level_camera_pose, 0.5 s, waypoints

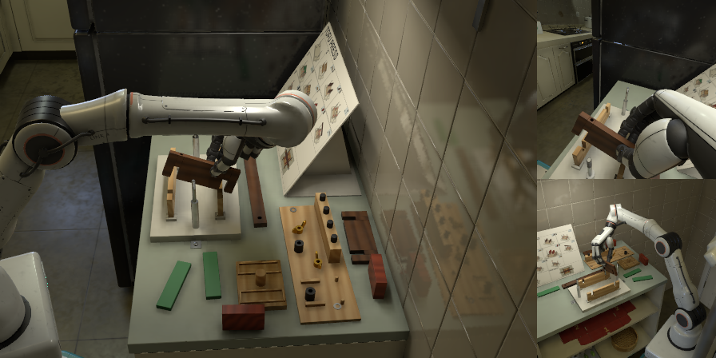R -84 799 1034, -44 90 0, -8 -4 100, 6, tips 23 58 173, 33 86 177, 8 85 176, -14 61 79, -31 59 72. Base. Camera 950, 2 62 78, 100 -3 0
R479700509456590500492496600006t500500500i500500500m500500500r500500500l500500500 B500500500

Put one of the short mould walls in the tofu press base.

R478702508460591509493487599000t502519492i498487496m500490496l501500500
